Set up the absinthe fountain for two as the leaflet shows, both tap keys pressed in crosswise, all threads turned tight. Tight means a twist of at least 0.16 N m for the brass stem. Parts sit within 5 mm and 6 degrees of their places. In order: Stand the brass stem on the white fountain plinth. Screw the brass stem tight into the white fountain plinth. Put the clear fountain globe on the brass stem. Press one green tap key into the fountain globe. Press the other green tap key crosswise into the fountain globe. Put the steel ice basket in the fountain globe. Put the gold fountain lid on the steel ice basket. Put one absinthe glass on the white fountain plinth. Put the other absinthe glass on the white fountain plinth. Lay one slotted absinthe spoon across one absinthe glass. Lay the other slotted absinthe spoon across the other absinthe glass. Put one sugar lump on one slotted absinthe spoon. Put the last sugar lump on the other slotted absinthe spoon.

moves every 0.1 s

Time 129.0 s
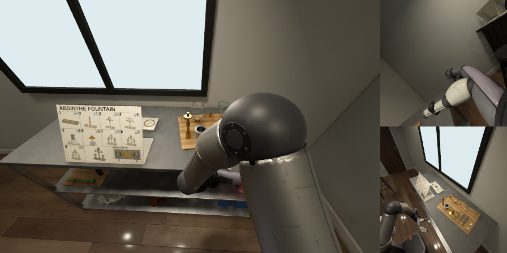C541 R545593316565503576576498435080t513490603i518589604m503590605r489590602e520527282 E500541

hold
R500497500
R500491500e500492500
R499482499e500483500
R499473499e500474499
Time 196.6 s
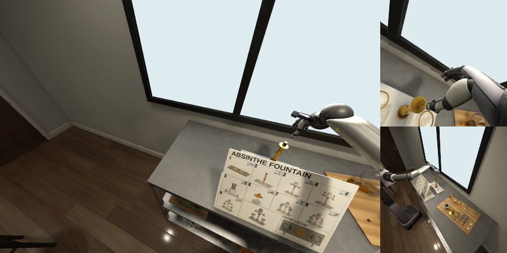C541 R618601360488599512560498580064t513501605i520578605m505578605r492534556e603564261 E500541

B476458544
B482468534
B489481521
B494492510
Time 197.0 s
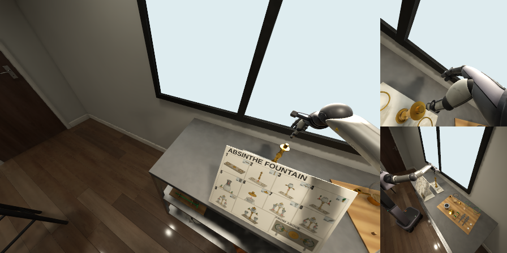C541 R618601360488599512560498580064t513501605i520578605m505578605r492534556e602564261 E500541

B492491512
B484481524
B475469538
B468460547
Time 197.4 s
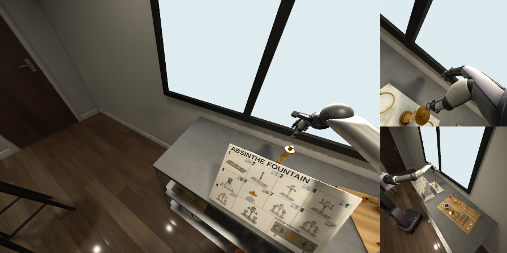C541 R619600360489599512560497580064t513501605i520578605m505578605r492534556e605564259 E500541

B465455552
B465456552
B469461548
B475469538
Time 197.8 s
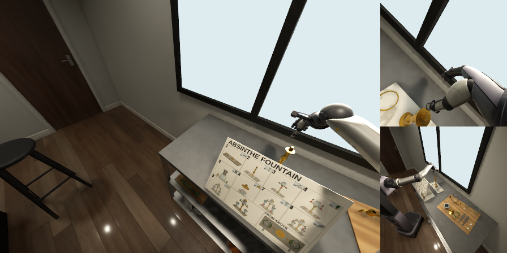C541 R618601360488599512560497580064t513501605i520578605m505578605r492534556e602564261 E500541

B484480524
B493492511
B493493511
B483485522
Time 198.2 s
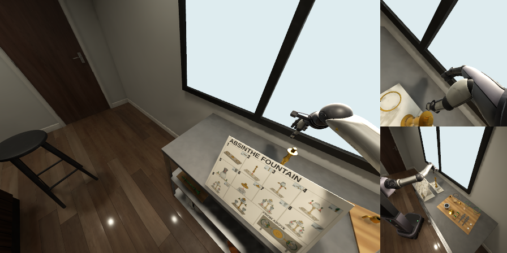C541 R618600360488599512560497580064t513501605i520578605m505578605r492534556e603564260 E500541

B472474536
B464466547
B459461553
B458461554
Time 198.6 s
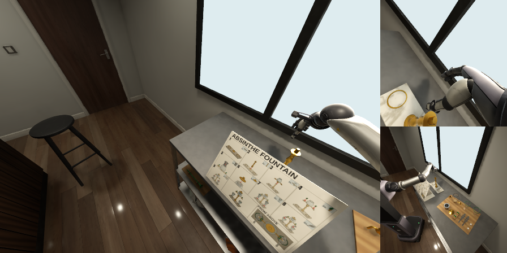C541 R619601360488599512560497580064t513501605i520578605m505578605r492534556e602564261 E500541

B463465549
B470471540
B479480528
B490491513
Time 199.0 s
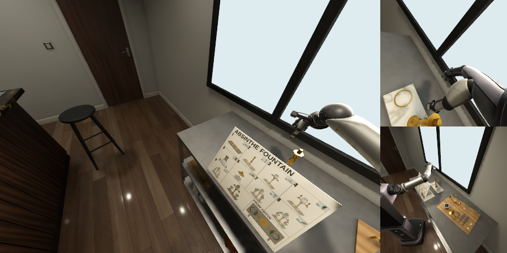C541 R618601360488599512560497580064t513501605i520578605m505578605r492534556e602564262 E500541

hold
hold
hold
hold
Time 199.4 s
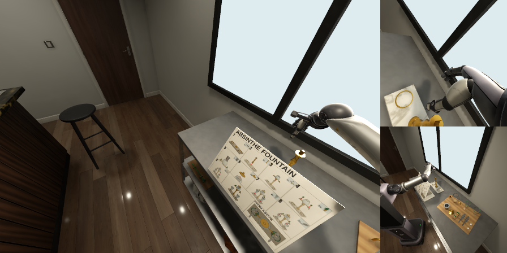C541 R618600360488599512560497580064t513501605i520578605m505578605r492534556e604564260 E500541

hold
hold
hold
R501503494498498498500t500503500i500497500m500497500
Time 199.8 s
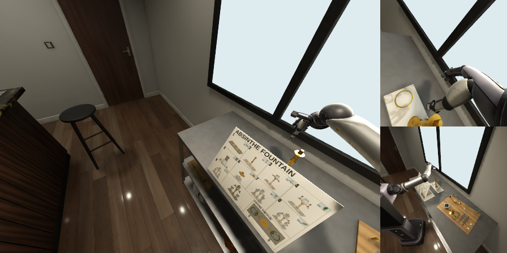C541 R618601360488599512560497580064t513501605i520578605m505578605r492534556e603564261 E500541

R505507486497495496500t500506500r500500499
R511513474494492493500t500503500
R514517467493489492500
R514517467492489491500t500509500i500495500m500495499r500500499
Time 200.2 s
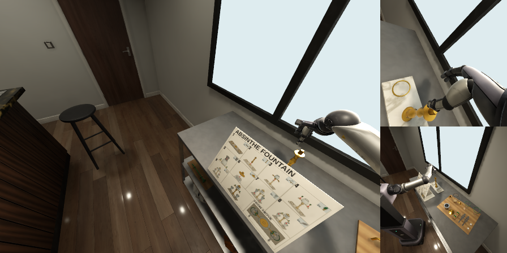C541 R622605352494600505552499585057t513505605i520575605m505575605r492534555e605567256 E500541

R511514472494491492500t500502500i500497500m500497500r500500501
R506509482496494495500t500509500i500496500m500495500r500500499
Rt500498500i501500500m500499500r500500501
Ri501500500
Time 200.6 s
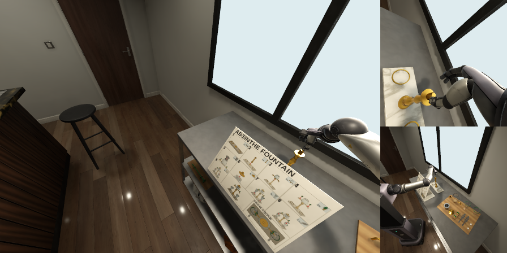C541 R625608347500600501546499589047t513511605i520571605m505571605r492534555e607571251 E500541

Ri500501500m500501500
hold
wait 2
R501507497500496500500
R503514494500491500500
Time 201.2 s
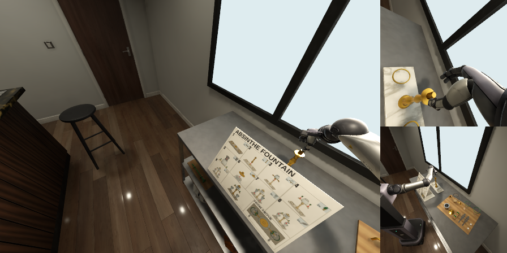C541 R625609346500600500544500590051t513507605i520572605m505571605r492534556e607571250 E500541

R504522491500489500500
R504526491500489500500
R502526494
R500525497
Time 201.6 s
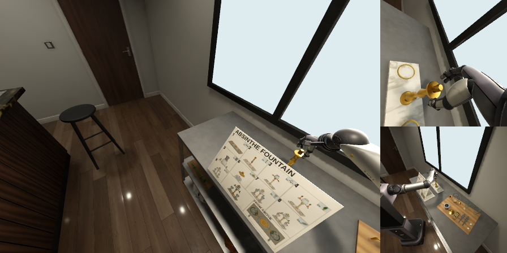C541 R626617344500600500535500594051t513507605i520572605m505571605r492534556e608575248 E500541

R499517499
R499509499500499500500
hold
Rt500503500i500496500m500496500
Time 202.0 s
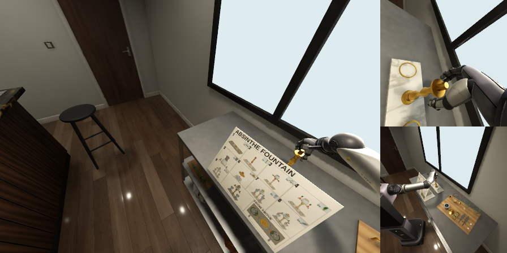C541 R627621344500600500534500594051t513507605i520572605m505571605r492534556e608576247 E500541

Rt500511500i500488500m500488500
hold
Rt500506500i500498500m500498500r500500499
Rt501518495i499492498m500493497r500500498
Rt503534488i498484496m500486494
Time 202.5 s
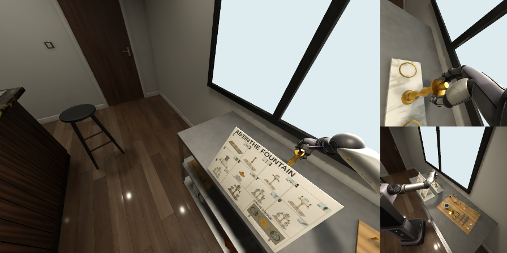C541 R627621344500600500533500594035t513516605i520564605m505563605r492534555e608576247 E500541

Rt505540481i498478493m499481492r500500497
Rt505536485i498480494m499483494
Rt504531489i498481495m500484495r500500498
Rr500500498
Rt504528490i498484496m500486496r500500498
Rt502521495i499488498m500491498r500500498
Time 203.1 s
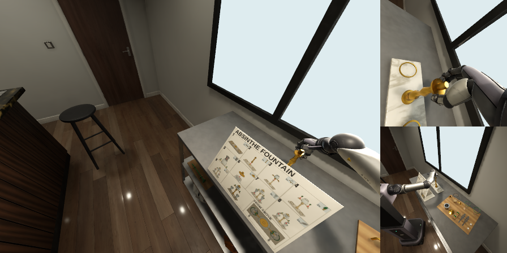C541 R627621344500600500533500594032t512518604i520563605m505561605r492534551e608576247 E500541

Rt502513497i499492499m500494499r500500498
Rt501509498i499494499m500496499r500500498
Rt501507498i499495499m500497499r500501498
Rt501509498i499493499m500496499
Rt502516497i499491498m500493498
Rt503525493i498486497m500489496r500501500
R498499500500502500500t504531490i498483496m500486495
R497499500500505500500r500501499
